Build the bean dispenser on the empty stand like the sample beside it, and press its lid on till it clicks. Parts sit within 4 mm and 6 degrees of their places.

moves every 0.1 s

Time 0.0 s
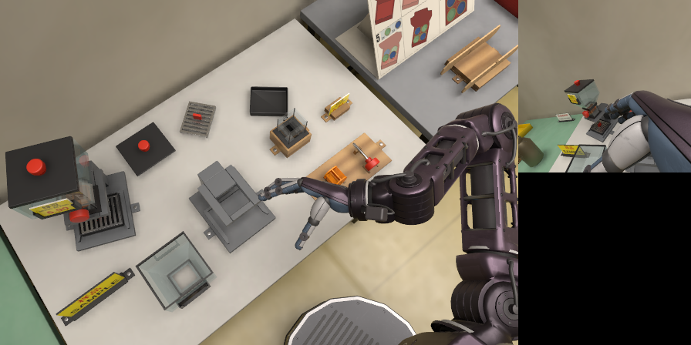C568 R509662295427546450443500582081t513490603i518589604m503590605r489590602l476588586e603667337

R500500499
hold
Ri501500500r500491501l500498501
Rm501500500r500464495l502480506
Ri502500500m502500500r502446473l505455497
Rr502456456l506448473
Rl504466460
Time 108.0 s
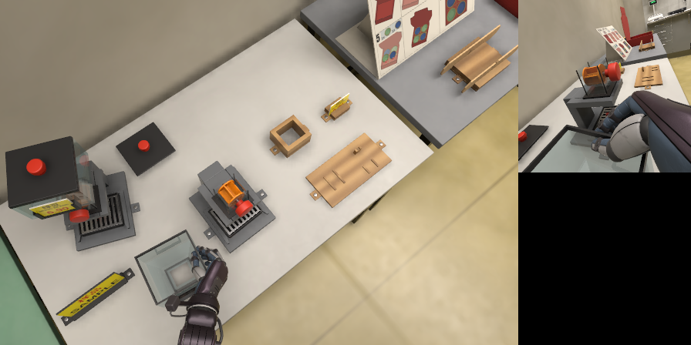C568 R466726293448553567579500561000t513532605i517544606m503544604r489542603l477541592e466697182

Rm500499500r501497499
hold
hold
R502495500497496503500
R503490501494492507500
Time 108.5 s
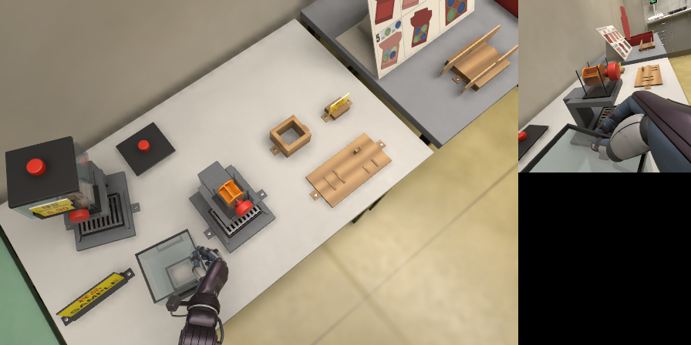C568 R466726293447553566578501562000t513532605i517544606m503544605r489542603l477541592e467698182

R503484502492488509500
R503482502492487510500e525517516
R503479504493489509500i500496499r501495497
R504477506494492508500
R507469511496498505500
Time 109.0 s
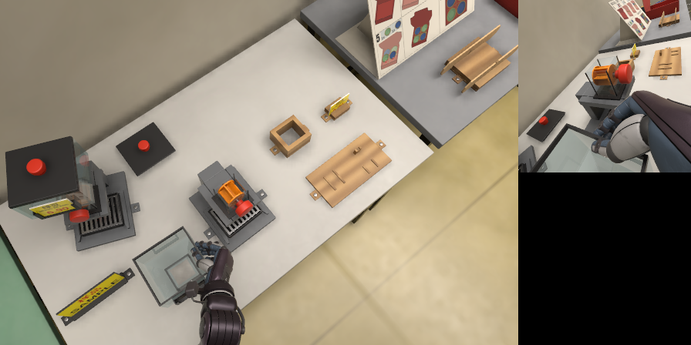C568 R467718295429551549565520573001t512531605i517543606m503545605r489544603l477541592e476704189

R510461515498503502500
R511453519499506501500
R511450520499505500500
R512447521499504500500
R514447522499503500500
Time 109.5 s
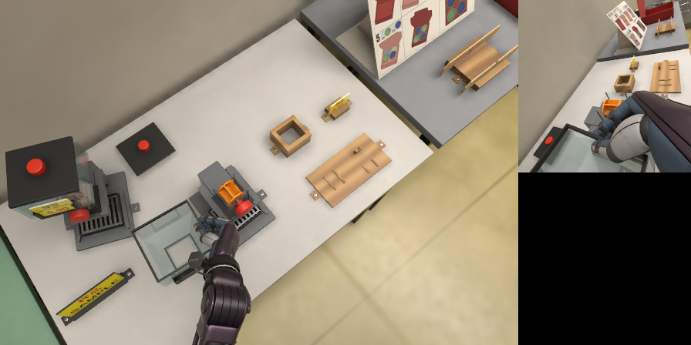C568 R472697304432552552569522569001t512530605i518543606m503545605r489544603l477541592e471695203

R516449523
R518451525500500501500e501467541
R522455528500498501500e498457540
R524461530500497501500e497449538
R524471528501497501500e503454534
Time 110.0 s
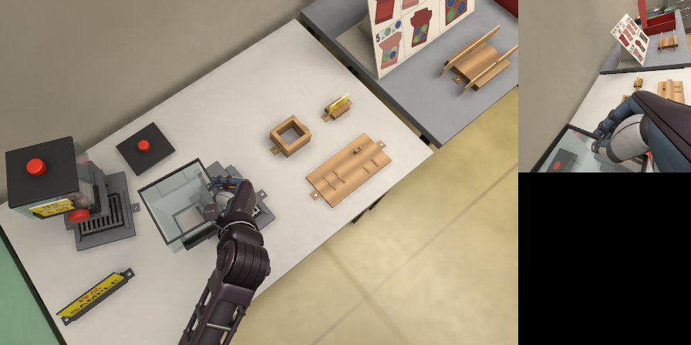C568 R481675318431552551568523569001t512531605i518543606m503545605r489544603l477541592e470676222

R523481526501497501500i500497499m501500500l499500500e513470530
R526493526501496500500e524484529
R529500529501495500500
R529507527501494500500
R525510522501494501500
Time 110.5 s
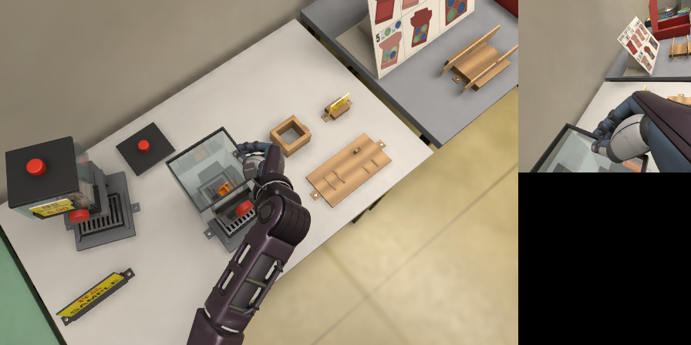C568 R493672332427551546563522575001t512531605i518544606m504545605r489544603l477542592e481667236

R515507512
R506502503
Rt503514495m499499499r502494497l500499499
hold
hold
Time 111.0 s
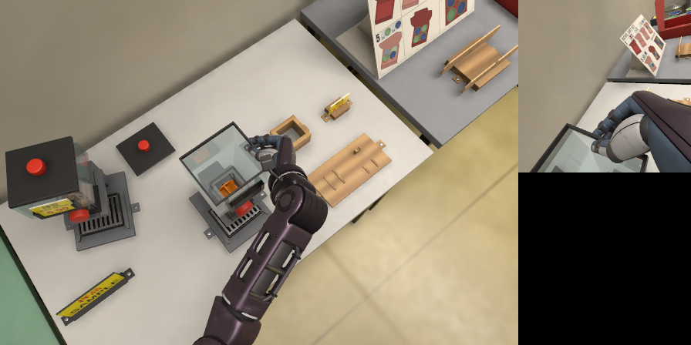C568 R497674335426550544560522577001t512531605i518543606m503545605r490544603l477541591e486666239

hold
Rr500496497
R500499498
hold
hold
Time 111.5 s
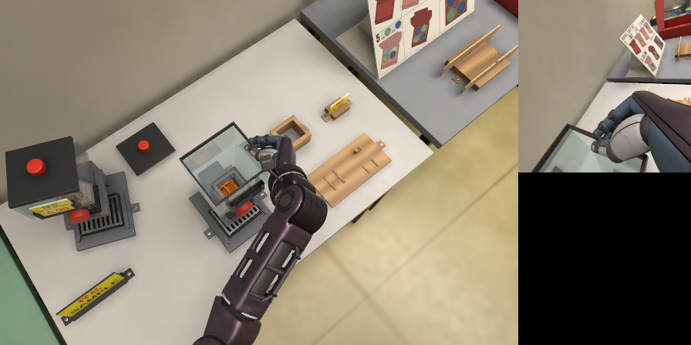C568 R497674335426550544560522577001t512531605i518544606m503545604r489544602l477541591e486666239

hold
R499503499500498501500
R499507499
R500509499499498501500
R500508499
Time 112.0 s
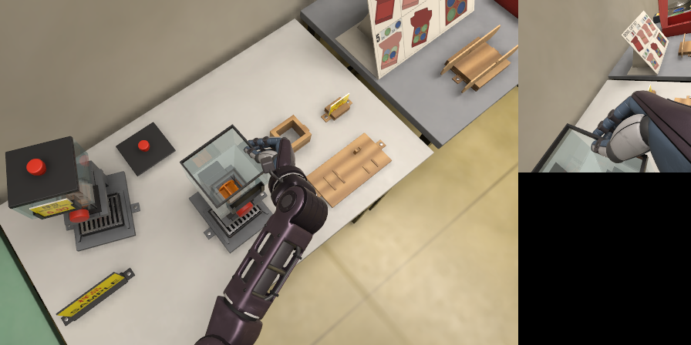C568 R497677335424550542558522578001t512531605i518544606m503545604r489544602l477541591e486667239

R500507499
R500507498
R500507498
R501506498t503514495r501496498l501500500
hold
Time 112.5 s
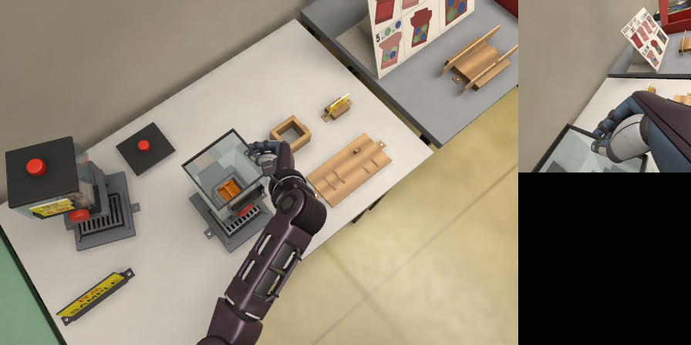C568 R497681335424550542558522578001t512531605i518544606m503545604r489544602l477542591e486669238

hold
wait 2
R499500499501500500500t501507498i500498499m500500501r501498499
Rt499500500i500499500m500499500r500499500
Rt500498500i500502500m500502500r500502500l500502500
Rt500496500i500505500m500505500r500505500l501502500
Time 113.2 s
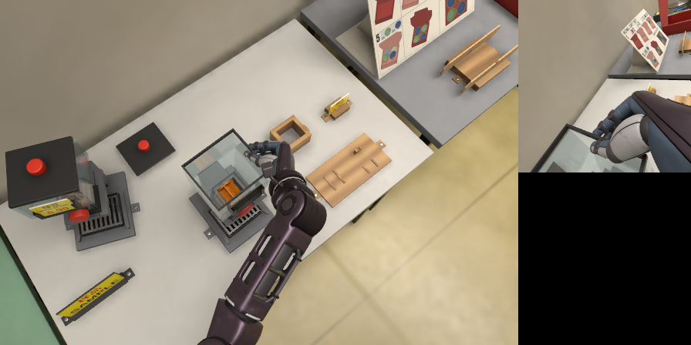C568 R497681335425550543558522578003t512529605i518544606m503545605r489545602l478542591e486669238

Rt500491499i500514499m500511500r499513501l499514501
Rt500490499i500514499m500510500r500509500l499513500
Rt500495500i500510500r500508500l499510500
Ri500503500l500507500
Rl500505500
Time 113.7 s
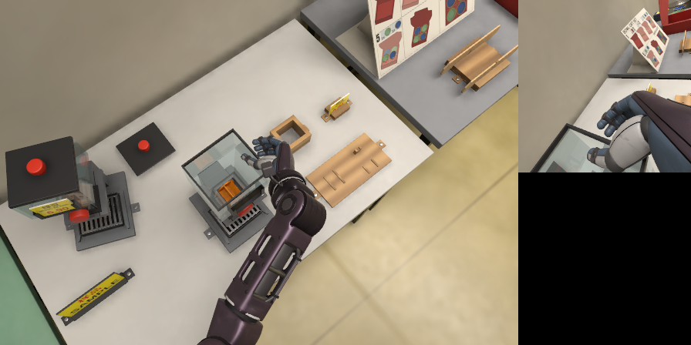C568 R496681335424550543558522578025t512520605i518558605m503557605r489557602l477556592e486669238

hold
R502493498m500501501
R504481496
R507471495
R508467494
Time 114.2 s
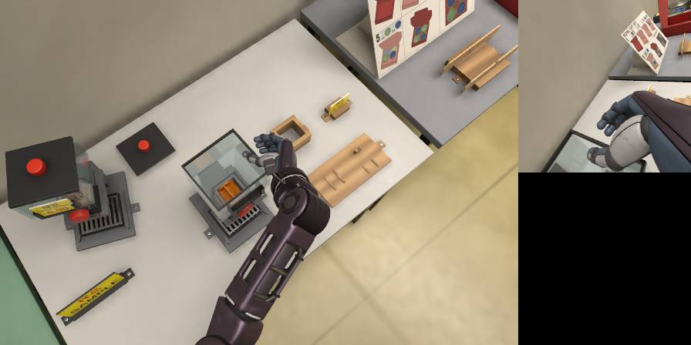C568 R498675334424550543558522578024t512521605i518558605m503558606r489558602l477560592e486667239

R506473495
R503485497
hold
hold
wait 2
Rt500497500i499504501m500497498
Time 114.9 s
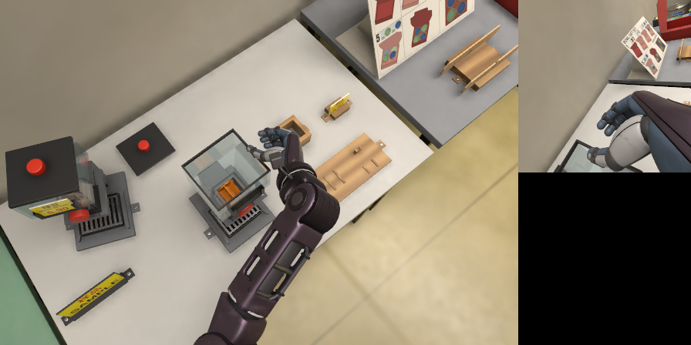C568 R499669333424550543558522578024t512521605i518558605m503558606r489558602l477560592e487664240

Rt500487501i498515502m501486488r501490494l501496499
Rt500477500i496525500m502479472r502480480l504481490
Rt501473499i496526498m502484467r502477464l506473474
Rt501480498m501493471r502487461l503480465
Rt500489498m501498486r501495476l501492470
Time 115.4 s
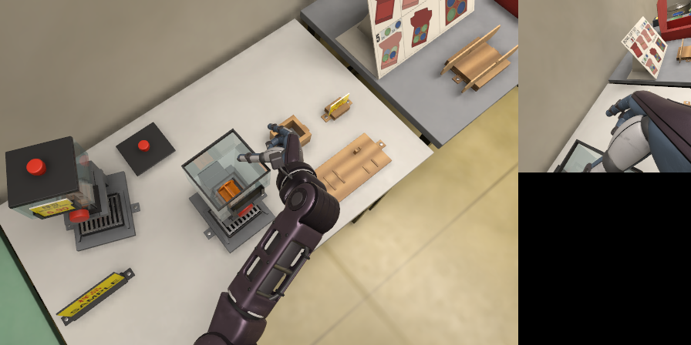C568 R499669333424550543558522578058t513492604i513588604m505537567r492533562l482532561e487664240

Rm500498494r500500491l500499485
Rm500500496r500500498l501500496
Rr500501497l500500497
Rm500501498r500500498l500500498 B500499499
B501494496
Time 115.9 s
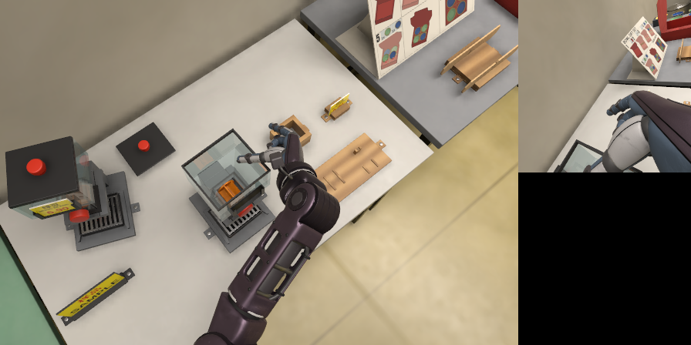C568 R500669334424550543558522578060t513490603i513589604m505537562r492533556l482533551e487664240

Rr500500499l500500499 B502486491
B504476486
B505468480
B507461475
B507455471
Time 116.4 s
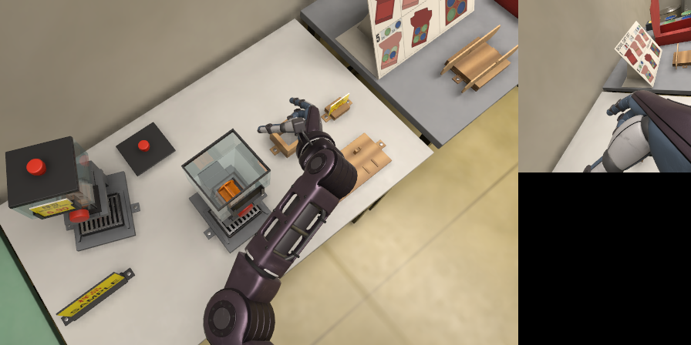C568 R509669348427550547563522575060t513490603i513589604m505537562r492533555l482533550e492664256

B508449468
B508445466
B509443464
B508441463
B508442463
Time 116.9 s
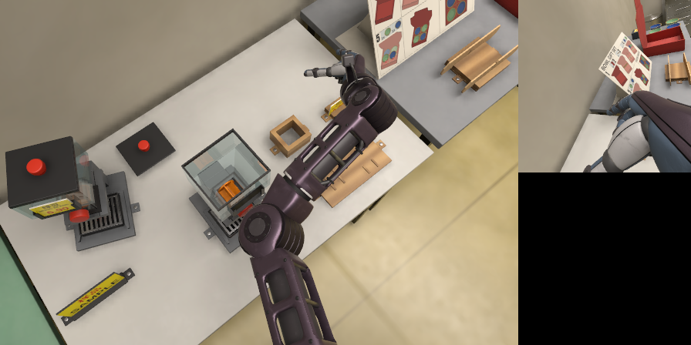C568 R536669381434550556572522566060t513490603i513589604m505537562r492533555l482533550e505664288

B508442463
B508446465
B508450468
B507455472
R499498497500500500500 B506461476
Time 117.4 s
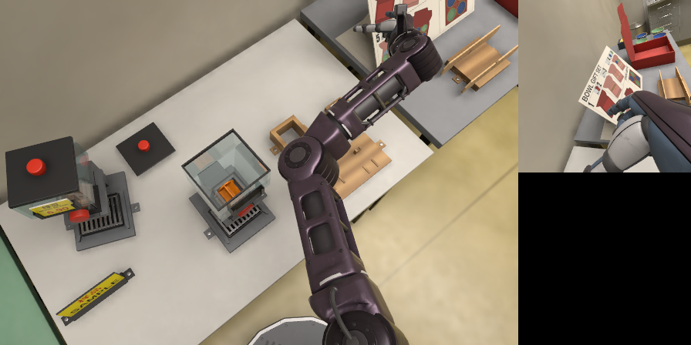C568 R563669406441550563579522557060t513490603i513589604m505537562r492533555l482533550e521664318

B505469480
B504477485
B503485490
hold
hold
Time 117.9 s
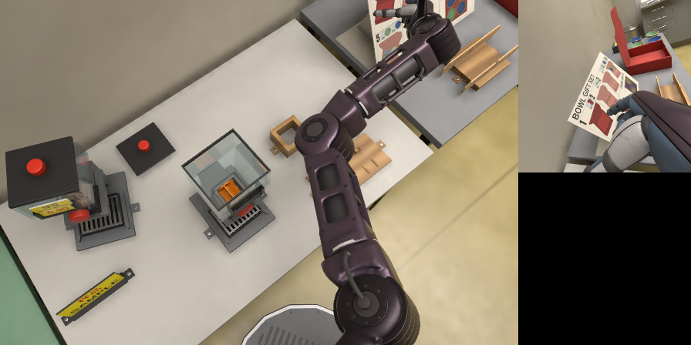C568 R572669413443550565581522554060t513490603i513589604m505537562r492533555l482533550e529664330

hold
hold
hold
hold
hold
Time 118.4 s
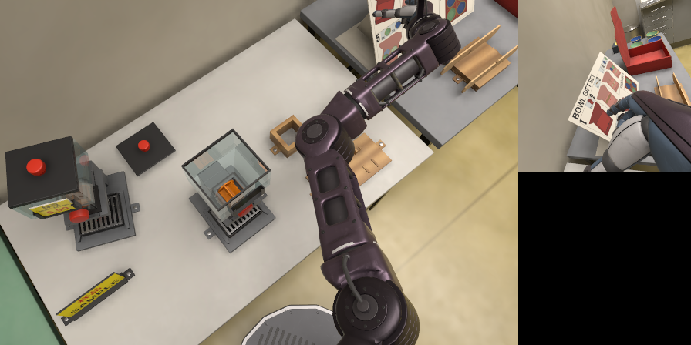C568 R572669413443550565581522554060t513490603i513589604m505537562r492533555l482533550e529664329

hold
R494500502495501498500
R488502506490503495500
R485506512487504493500
R485513515486505492500
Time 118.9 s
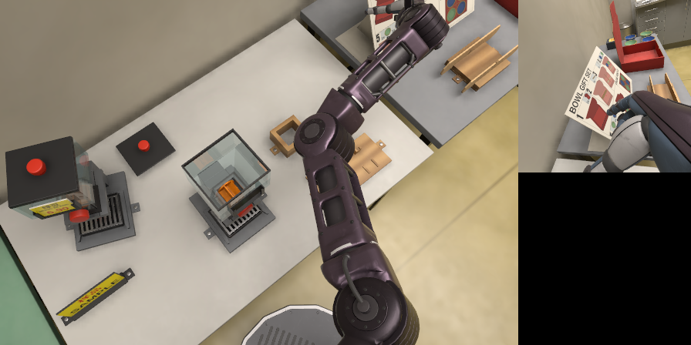C568 R568671416449561560585523548060t513490603i513589604m505537562r492533555l482533550e529663330

R486525520487507492500
R486535523490508492500
R486539521498508493500
R486539514505506495500
R490540507510504497500
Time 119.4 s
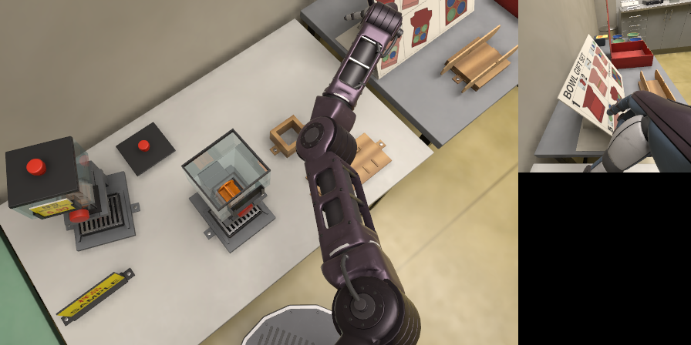C568 R562688426463570561592517536060t513490603i513589604m505537562r492533555l482533550e530666329

R495542501511503499500
R499548493512502499500
R499553484513500499500
R498557475513498499500
R499553469511497498500
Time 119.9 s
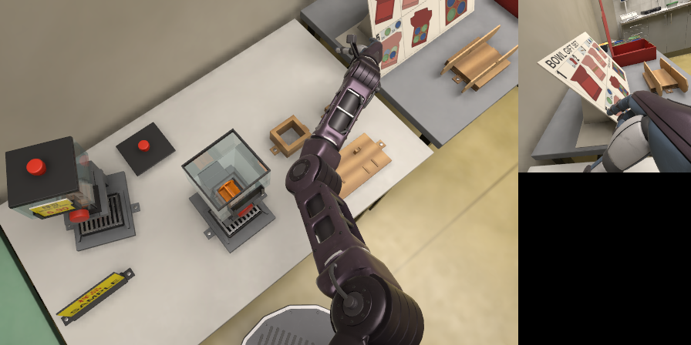C568 R561713420464557574592508539060t513490603i513589604m505537562r492533555l482533550e526685319

R499551464508495498500
R500547461505492498500
R502543457502489498500
R504536455501488497500
R507526458499488496500
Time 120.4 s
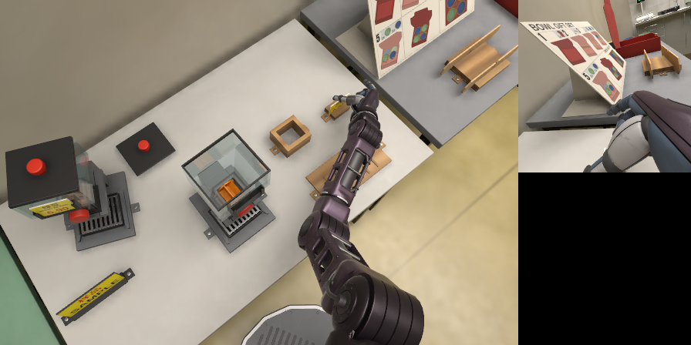C568 R562734401455554571585501552060t513490603i513589604m505537562r492533555l482533550e533708298

R508516464498489496500
R506506478498492498500
R502502490
hold
hold
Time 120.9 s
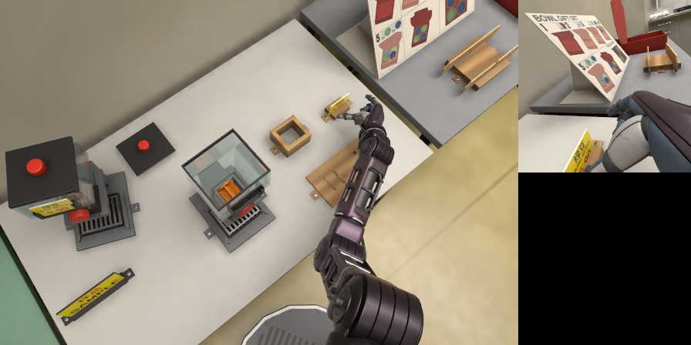C568 R564737393451557566580500560060t513490603i513589604m505537562r492533555l482533550e540713288

hold
hold
hold
R499499500
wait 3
R494506507
R489512514501499500500
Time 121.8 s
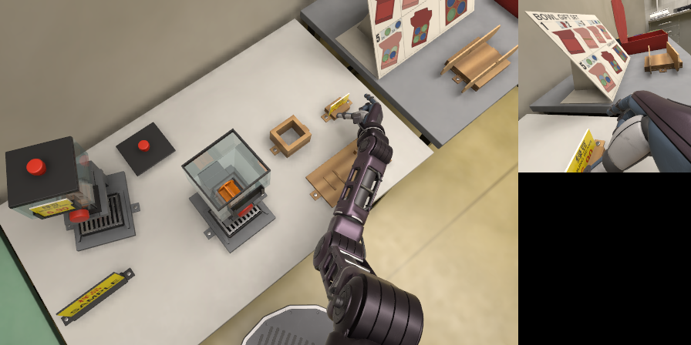C568 R563738395451557566580500560060t513490603i513589604m505537562r492533555l482533550e540713289

R485516519501498500500
R485516518
R487513515
R490509511
R494504506
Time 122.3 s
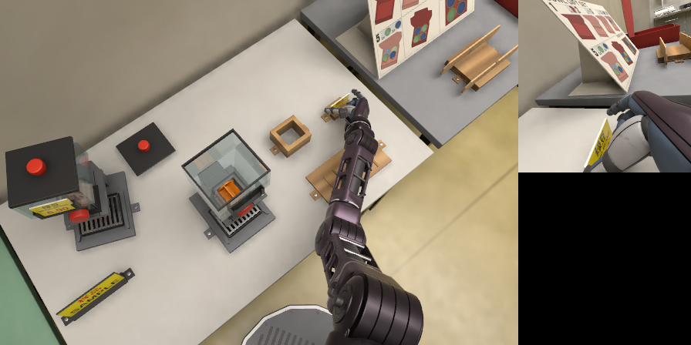C568 R557745403449556565579500561060t513490603i513589604m505537562r492533555l482533550e541709296

hold
R499500499
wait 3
Rt500505501i499492501
Rt500511501i499490501
Rt500513501
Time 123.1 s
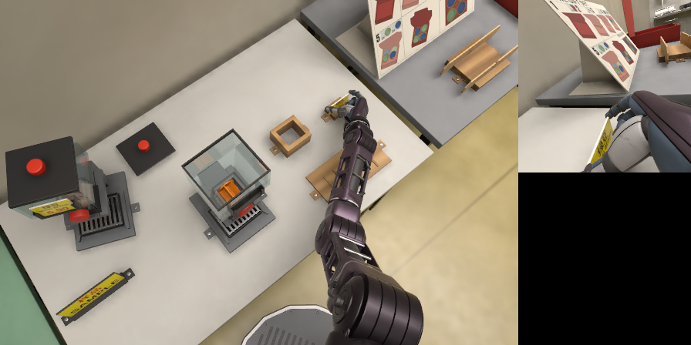C568 R557745403450556565579500561048t513497605i512580605m505537562r492533555l482533550e541708296

Rt500505500i500493500
Ri500497501
Ri500496501m500500499
Ri500498501r500500499l500500499
Rt500502501
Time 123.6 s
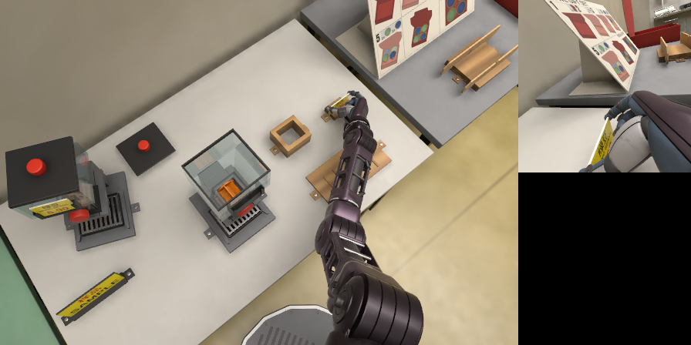C568 R557745403450556565579500561047t513498604i512578606m505537561r492533555l482533550e541708296

Rm500500499
hold
Rr500501499
hold
R499495499
R499487499
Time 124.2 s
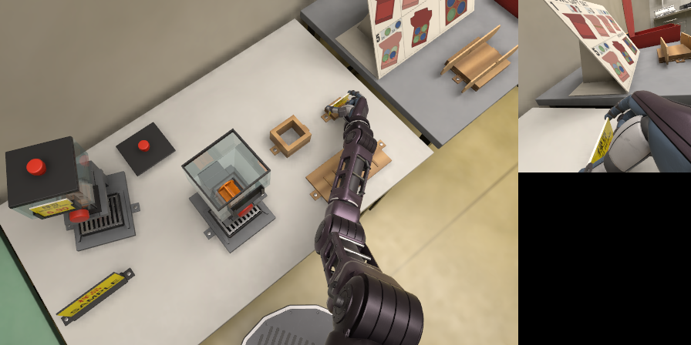C568 R557744403450556565579500561047t513498605i512578606m505537561r492534554l482533549e541708296

R501479499
R504475498
R509469496502498499500
R515462495505496498500
R520454494507494498500
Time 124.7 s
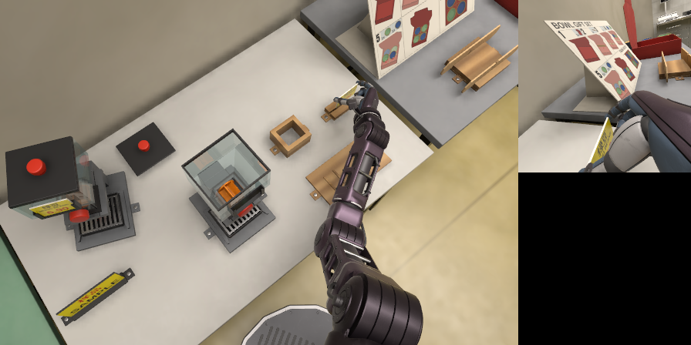C568 R561730402448555566577496564047t513498605i512578606m505537561r492534554l482533549e541709295

R522450494507494498500
R522447493505494498500
R521445494503496499500
R519444492499499501500
R515444491495501503500
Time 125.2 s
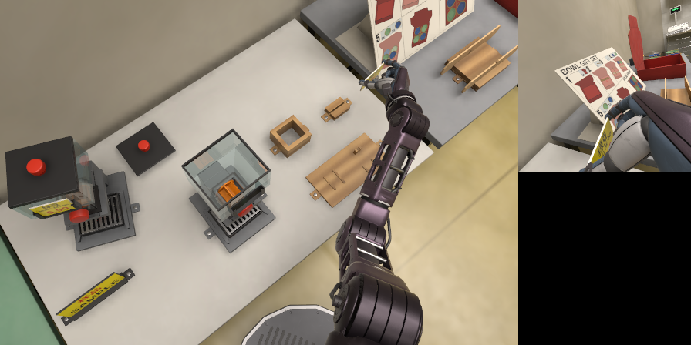C568 R571704398445552565573493568047t513498605i512578606m505537561r492534554l482533549e552708295

R509448489493503504500
R502457488492504504500
R498471489493503503500
R497485494
hold
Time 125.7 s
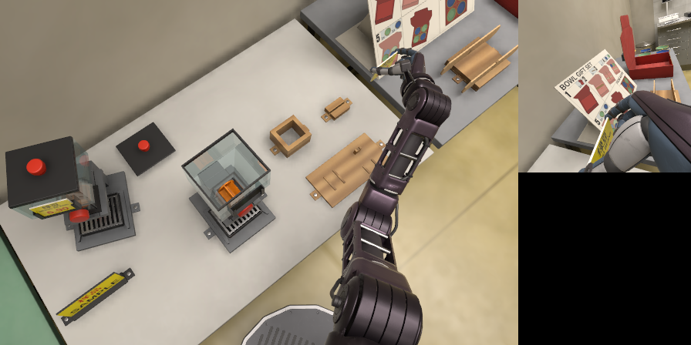C568 R572689394445556562576503565047t513498605i512578606m505537561r492534554l482533549e554703302

R499499499500500500500
R499500499
hold
B501504500
B503512500
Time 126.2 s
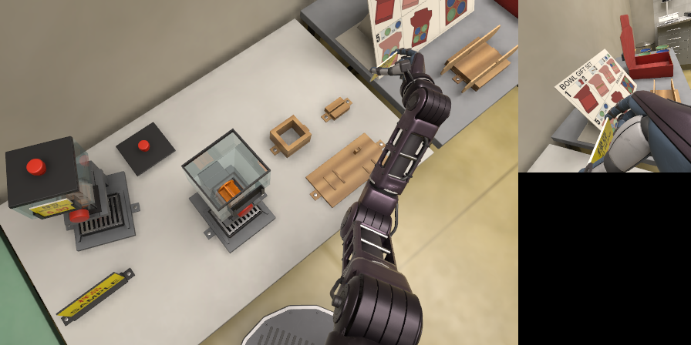C568 R572689394445556562576503565047t513498605i512578606m505537561r492534554l482533549e553703301

B505522500
B506531500
B508539500
B510546501
B512553501
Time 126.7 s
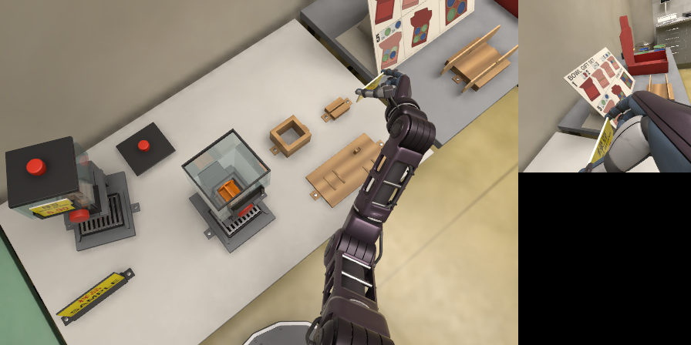C568 R561689378445556562576503565047t513498605i512578606m505537561r492534554l482533549e544703287

B513560501
B514564500
B515568500
B515571500
B515573501
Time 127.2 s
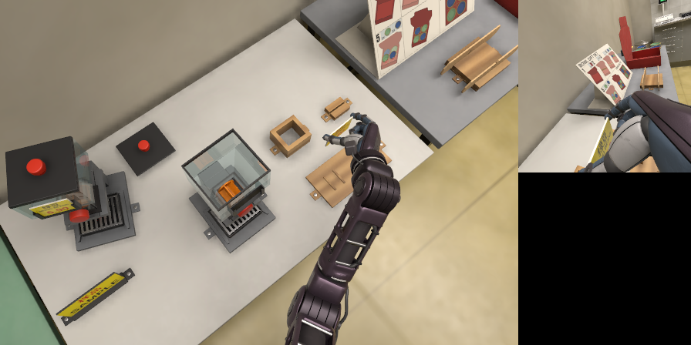C568 R541689349445556562576503565047t513498605i512578606m505537561r492534554l482533549e525703260

B516573501
B516572501
B515570500
B514567500
B514563500
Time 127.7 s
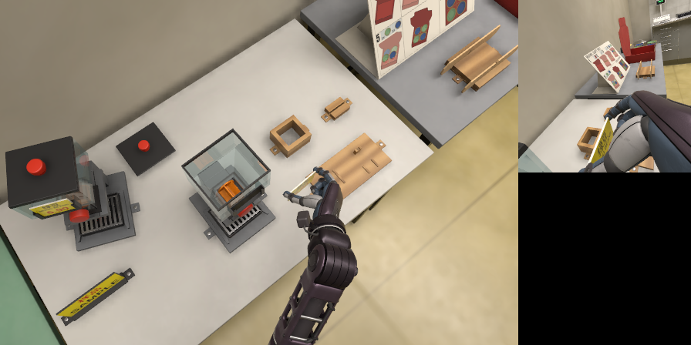C568 R520689318445556562576503565047t513498605i512578606m505537561r492534554l482533549e504703228

B513557501
B511551501
B509545501
B508538500
B506529500
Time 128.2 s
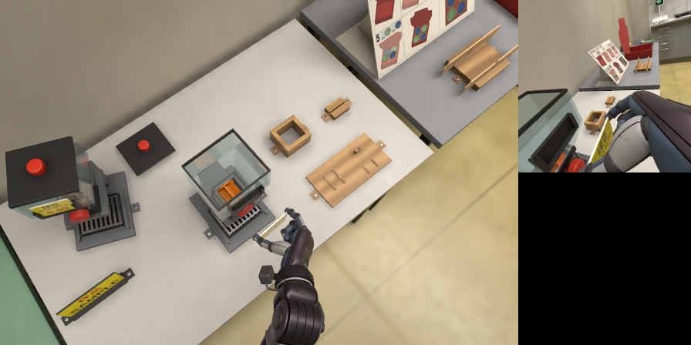C568 R507689300445556561576503565047t513498605i512578606m505537561r492534554l482533549e489703207

B504520500
B502511500
hold
hold
hold
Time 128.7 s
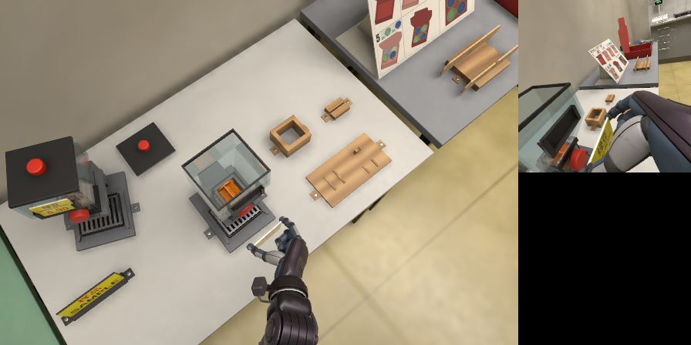C568 R504689296445556561576503565047t513498605i512578606m505537561r492534554l482533549e486703202

hold
hold
hold
hold
hold
R497493504
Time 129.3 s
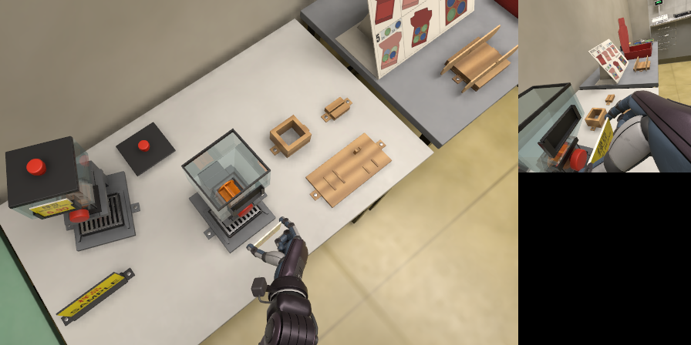C568 R504689295445556561576503565047t513498605i512578606m505537561r492534554l482533549e486703202

R493485510
R489476517501501499500
R486472521
R485469524502502499500
R484470525
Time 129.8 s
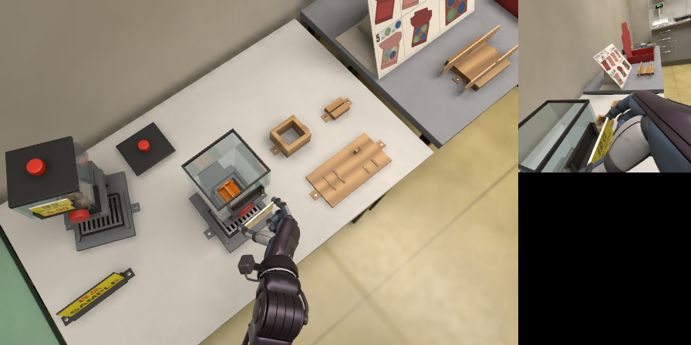C568 R499679304446556563576502564047t513498605i512578606m505537561r492534554l482533549e485696211

R484476523501501499500
R486485519501501499500
R491493511
R496497504
hold
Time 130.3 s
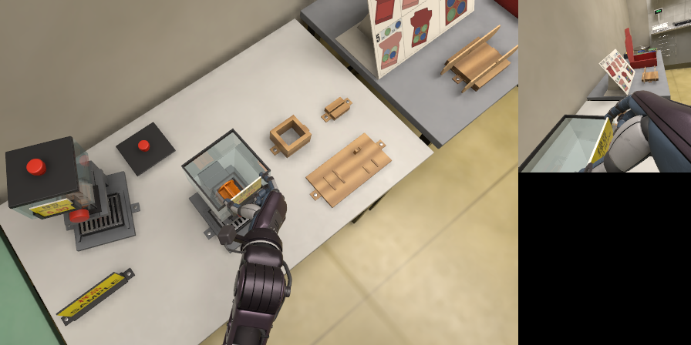C568 R494672312447556564577500563047t513498605i512578606m505537561r492534554l482533549e484689217

hold
hold
hold
R500503498502500501500
R500506498503501502500
R500508498503501502500
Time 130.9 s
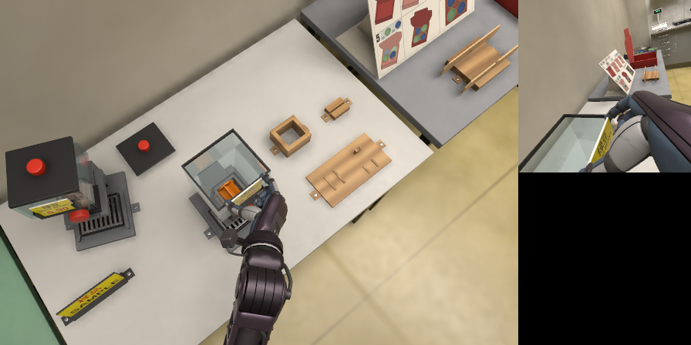C568 R495673312447553566578500563047t513498605i512578606m505537561r492534554l482533549e483691216

R500507499
R500507499501500500500
R500506499
R499504499
hold
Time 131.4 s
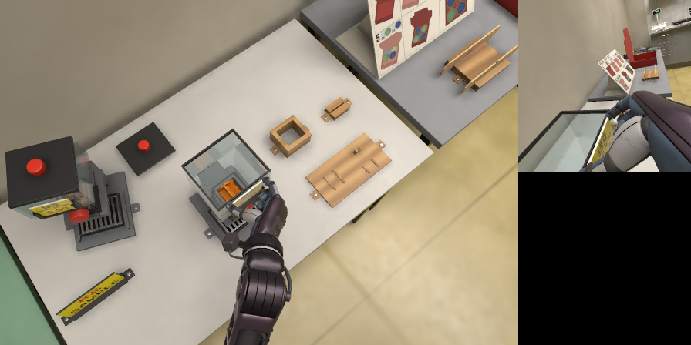C568 R495676312447552567578499563047t513498605i512578606m505537561r492534554l482533549e482693214

hold
hold
R499503499
R499508499
R499511499
R499511500
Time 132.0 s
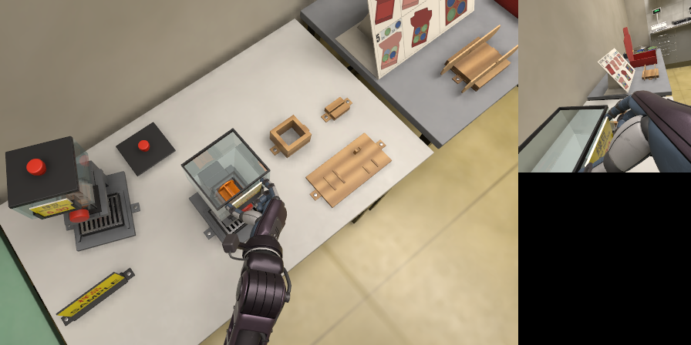C568 R495679312447552567578499563047t513498605i512578606m505537561r492534554l482533549e482694213

R499511499
R499511499
hold
hold
R500500499
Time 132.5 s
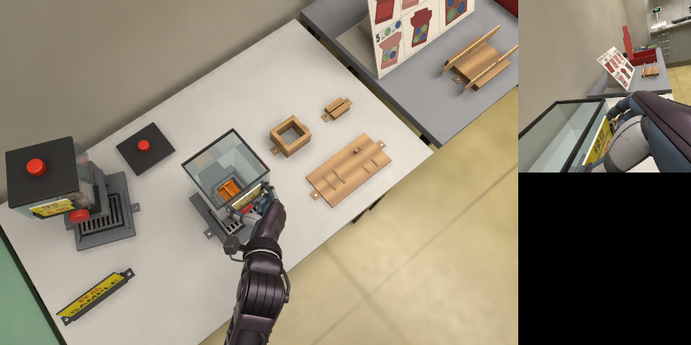C568 R495683312447552567578500563047t513498605i512578606m505537561r492534554l482533549e482696212

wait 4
Rt500501500i500499500
Rt500499500i500501500
Rt500496500i500504500
Rt500495500i500505500
Rt500494499i500508499m500500501r500500501
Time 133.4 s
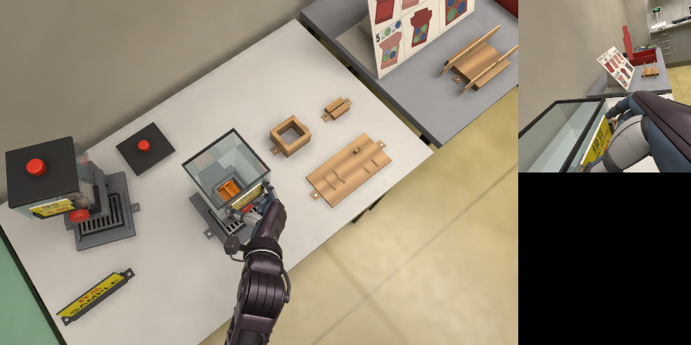C568 R495683312447552567578500563054t513494605i512584605m505537561r492534554l482533549e482696212

Rt500495499l500500501
R499499499i501504499
Rm500500501r500500501
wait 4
R499499499
R500498498
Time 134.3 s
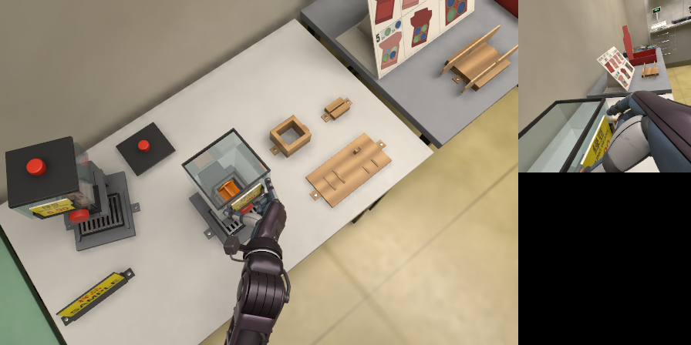C568 R495683312447552567578499563060t513490603i513589604m505537562r492534555l482533550e482696212

R505494491
R511490484
R516487478
R514486477
R501485478501501503500e502506494
